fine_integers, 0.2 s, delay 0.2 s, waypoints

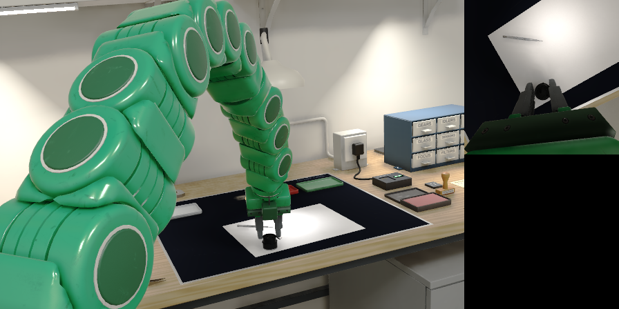R 518 635 820, 12 37 -92, 95 -30 0, 31. Camera 120 -383 1291, 29 92 -25, 94 -32 -8
51810,63460,81971,-23154,-16958,-4689,3081

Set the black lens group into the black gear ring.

51811,63467,81660,-23108,-16987,-4692,2199
